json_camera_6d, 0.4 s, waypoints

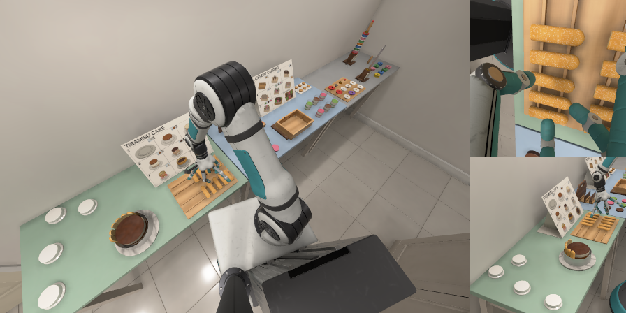R -130 104 854, 17 72 67, 20 -69 70, 55, tips 0 -36 147, 112 -36 130, 20 29 147, -21 28 147, -112 -37 129. Base. Camera 888, 0 -54 -84
{"arm": {"position": [-0.130, 0.104, 0.854], "rotation": [-0.964, -0.011, 0.264, 0.198, -0.690, 0.696], "gripper": 0.055, "thumb": [0.000, -0.036, 0.147], "index": [0.112, -0.036, 0.130], "middle": [0.020, 0.029, 0.147], "ring": [-0.021, 0.028, 0.147], "little": [-0.112, -0.037, 0.129]}, "base": [0.000, 0.000, 0.000]}

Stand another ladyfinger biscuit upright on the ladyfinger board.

{"arm": {"position": [-0.210, 0.095, 0.895], "rotation": [-0.916, 0.388, -0.101, -0.295, -0.482, 0.825], "gripper": 0.056, "thumb": [0.000, -0.036, 0.147], "index": [0.114, -0.037, 0.128], "middle": [0.020, 0.029, 0.147], "ring": [-0.021, 0.028, 0.147], "little": [-0.112, -0.036, 0.129]}, "base": [0.000, 0.000, 0.000]}
